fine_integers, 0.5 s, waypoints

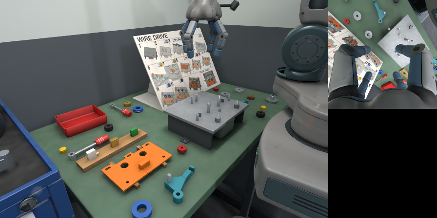R 436 -120 229, -1 0 -100, 12 99 0, 95, tips 0 -55 157, 59 0 158, 0 59 158, -59 0 158. Base. Camera 133 524 364, 52 -72 -45, -82 -58 -1
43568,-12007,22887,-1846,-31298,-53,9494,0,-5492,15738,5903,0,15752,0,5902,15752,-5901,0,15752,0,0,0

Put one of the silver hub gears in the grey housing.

43805,-16937,16859,-3157,-31264,-10,5207,0,-3155,15742,3661,0,15761,0,3661,15761,-3661,0,15761,-1,0,0
